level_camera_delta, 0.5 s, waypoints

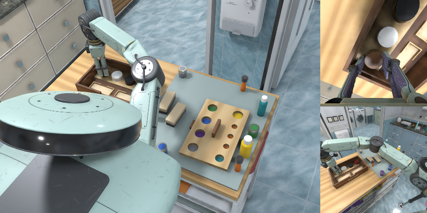R -319 945 1061, 0 100 0, 4 0 -100, 46. Base. Camera 997, -6 75 66, 100 8 0

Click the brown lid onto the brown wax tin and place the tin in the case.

R500508500500500500490 B500500500
